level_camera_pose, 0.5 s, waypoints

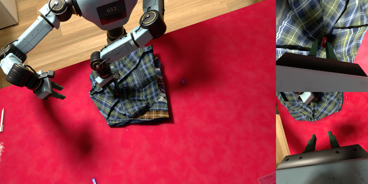R -428 898 442, 39 92 7, 38 -9 -92, 40. L -219 1082 533, 25 93 -28, -75 0 -66, 26. Camera 1108, -8 90 43, 100 9 0
R393725361539592507538491408040 L445770383525593472425500434026

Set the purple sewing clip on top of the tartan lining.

L448747384523593473424500435026
